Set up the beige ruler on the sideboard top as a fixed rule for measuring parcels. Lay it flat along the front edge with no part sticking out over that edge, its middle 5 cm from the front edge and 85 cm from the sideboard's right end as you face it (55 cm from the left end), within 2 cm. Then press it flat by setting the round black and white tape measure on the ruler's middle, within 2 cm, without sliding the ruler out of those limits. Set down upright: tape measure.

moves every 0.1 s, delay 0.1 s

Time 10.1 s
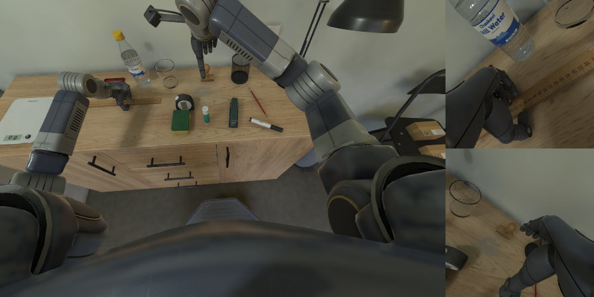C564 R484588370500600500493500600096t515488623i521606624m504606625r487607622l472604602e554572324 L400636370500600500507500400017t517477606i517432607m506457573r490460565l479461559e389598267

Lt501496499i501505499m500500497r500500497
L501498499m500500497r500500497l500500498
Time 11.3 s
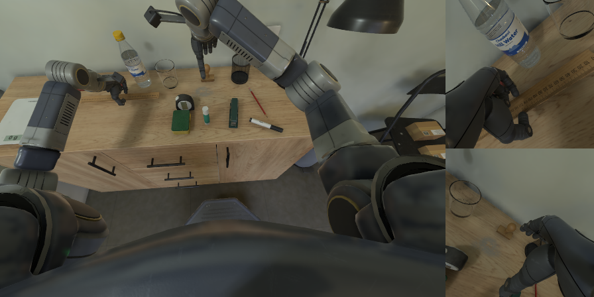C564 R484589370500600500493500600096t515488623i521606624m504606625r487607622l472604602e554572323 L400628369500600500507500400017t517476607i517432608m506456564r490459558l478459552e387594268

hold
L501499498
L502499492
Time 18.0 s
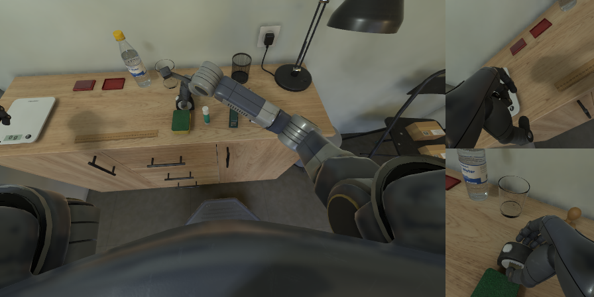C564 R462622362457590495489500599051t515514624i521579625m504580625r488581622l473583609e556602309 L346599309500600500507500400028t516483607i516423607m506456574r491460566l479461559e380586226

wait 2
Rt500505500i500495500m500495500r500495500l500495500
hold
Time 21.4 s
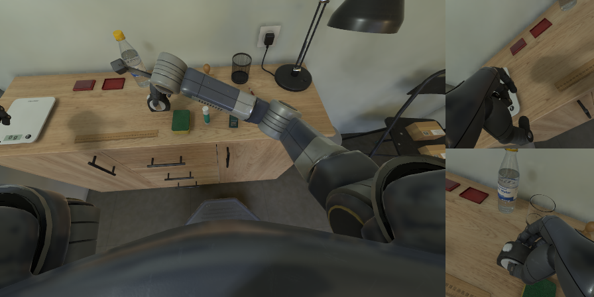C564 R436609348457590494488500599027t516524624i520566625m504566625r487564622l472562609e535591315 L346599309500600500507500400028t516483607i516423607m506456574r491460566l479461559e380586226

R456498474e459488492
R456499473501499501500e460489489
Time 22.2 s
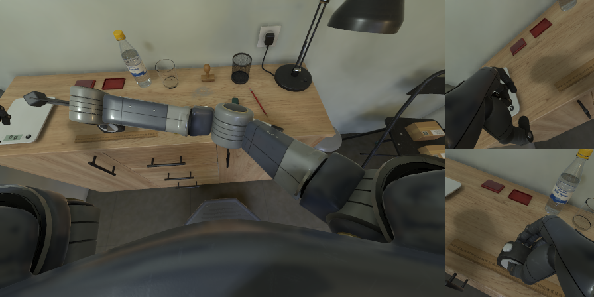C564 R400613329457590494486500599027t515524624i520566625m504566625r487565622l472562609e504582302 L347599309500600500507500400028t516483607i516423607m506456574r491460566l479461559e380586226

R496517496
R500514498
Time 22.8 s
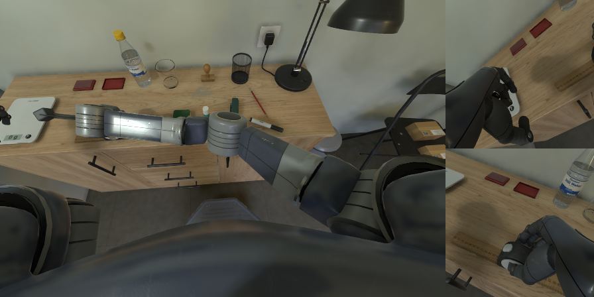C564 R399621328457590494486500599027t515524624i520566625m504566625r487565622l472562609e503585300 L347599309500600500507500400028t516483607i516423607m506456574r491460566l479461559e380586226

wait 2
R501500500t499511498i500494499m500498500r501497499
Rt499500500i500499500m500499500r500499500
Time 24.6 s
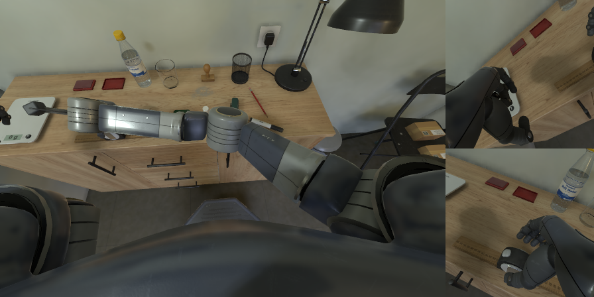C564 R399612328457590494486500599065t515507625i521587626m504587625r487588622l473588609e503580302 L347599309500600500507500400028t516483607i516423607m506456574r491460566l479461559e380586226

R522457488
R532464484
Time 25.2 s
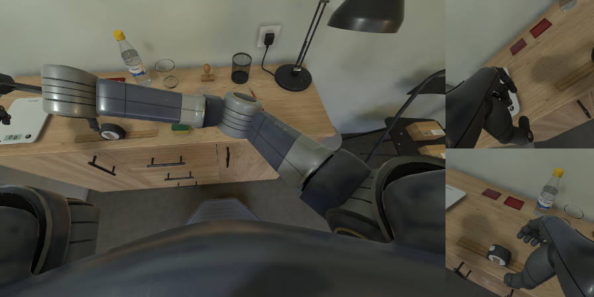C564 R416590319457590494485500599066t515506624i521587626m504587625r487588622l472589609e512579310 L347598309500600500507500400028t516483607i516423607m506456574r491460566l479461559e380586226

R511493494
R505497497
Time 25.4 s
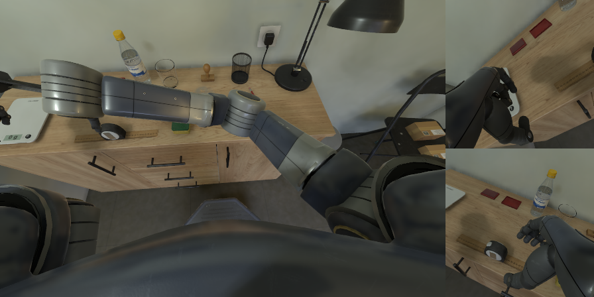C564 R419588317457590494485500599066t515506624i521587626m504587625r487588622l472589609e513579311 L347598309500600500507500400028t516483607i516423607m506456574r491460566l479461559e380586226

hold
hold
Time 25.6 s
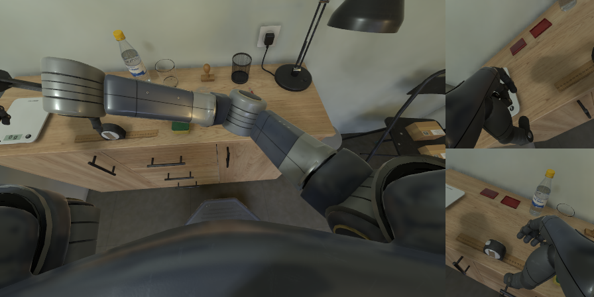C564 R420588317457590494485500599066t515506624i521587626m504587625r487588622l472589609e513579311 L347598309500600500507500400028t516483607i516423607m506456574r491460566l479461559e380586226

hold
hold
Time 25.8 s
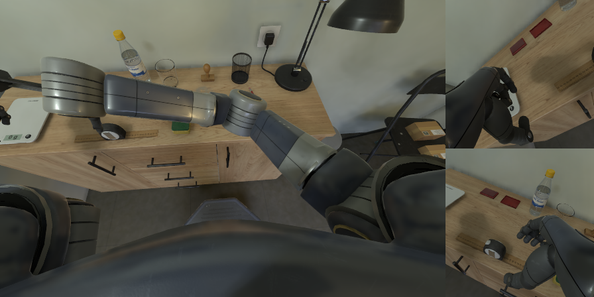C564 R420588317457590493485500599066t515506624i521587626m504587625r487588622l472589609e513579311 L347598309500600500507500400028t516483607i516423607m506456574r491460566l479461559e380586226

hold
hold
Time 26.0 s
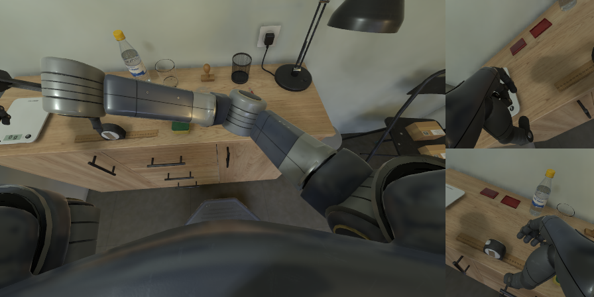C564 R420588317457590493485500599066t515506624i521587626m504587625r487588622l472589609e513579311 L347598309500600500507500400028t516483607i516423607m506456574r491460566l479461559e380586226

hold
hold
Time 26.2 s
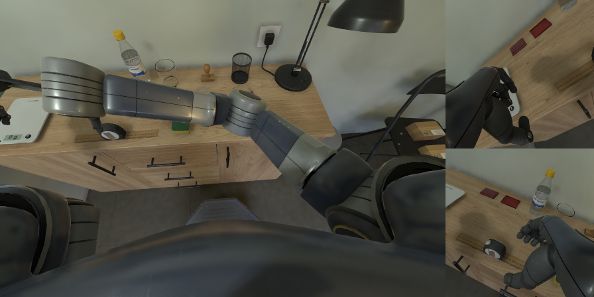C564 R420588317457590493485500599066t515506624i521587626m504587625r487588622l472589609e513579311 L347598309500600500507500400028t516483607i516423607m506456574r491460566l479461559e380586226

hold
hold
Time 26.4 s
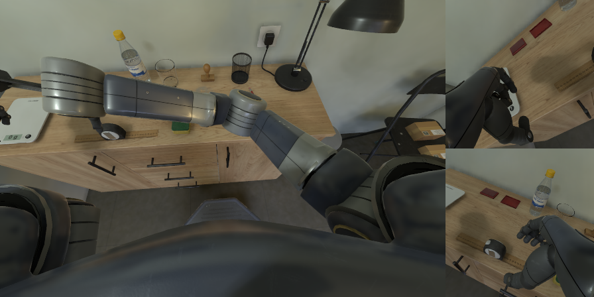C564 R420588317457590493485500599066t515506624i521587626m504587625r487588622l472589609e513579311 L347598309500600500507500400028t516483607i516423607m506456574r491460566l479461559e380586226

done
